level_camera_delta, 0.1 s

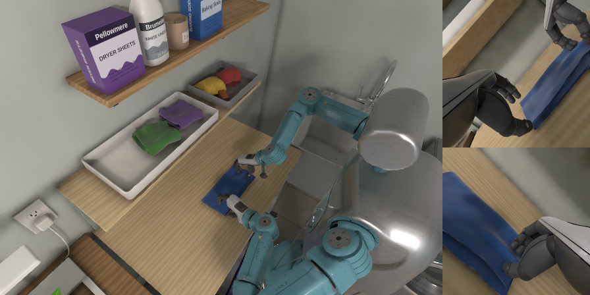R 127 901 646, -4 100 1, -84 -3 53, 29, tips 15 25 124, 21 69 125, 4 69 125. L 46 874 454, -38 88 28, 59 47 -66, 47, tips 15 -16 124, 21 -78 125, 4 -78 126. Base. Camera 1787, 2 75 66, 100 -3 0

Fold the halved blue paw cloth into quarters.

R497506498501500499501t500500500i500499500m500500500 L492492499496512497501t500500500i500500500m500500500 B500500500
